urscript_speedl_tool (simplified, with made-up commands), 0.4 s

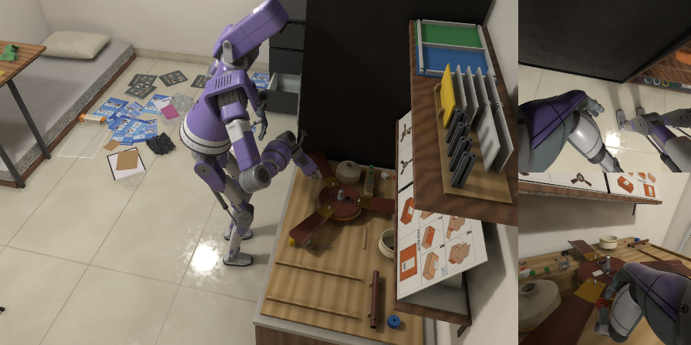R 243 1296 1279, 45 87 20, 43 -1 -90, 7, tips 18 31 107, 18 61 109, 6 44 67, -10 42 60. L -45 1499 1816, -58 61 -54, -65 -75 -14, 96, tips 15 12 123, 21 -106 124, 4 -106 125, -13 -107 122. Base. Camera 2181, -1 71 71, 100 1 0

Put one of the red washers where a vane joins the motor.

right: speedl(in_tool([0.067, 0.137, 0.049, 0.08, -0.01, -0.14]), a=5)
right: rq_move(245)
right: set_thumb([0.000, -0.002, 0.001])
right: set_index([0.000, 0.000, 0.000])
right: set_middle([0.000, -0.001, 0.003])
right: set_ring([0.000, 0.000, 0.000])
left: speedl(in_tool([0.000, 0.000, 0.000, 0.00, 0.00, 0.00]), a=5)
left: rq_move(0)
left: set_thumb([0.000, 0.000, 0.000])
left: set_index([0.000, 0.000, 0.000])
left: set_middle([0.000, 0.000, 0.000])
left: set_ring([0.000, 0.000, 0.000])
set_base([0.000, 0.000, 0.000])
